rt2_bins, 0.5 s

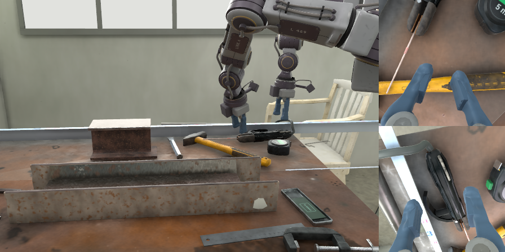R 286 -163 95, 5 3 -100, -56 83 0, 51. L 376 18 90, -5 -38 -93, -78 60 -20, 23. Base. Camera 75 1022 423, 41 -86 -31, -90 -43 0

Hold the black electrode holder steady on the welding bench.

0 127 130 124 129 127 132 73 128 127 122 126 130 134 175 128 128 128
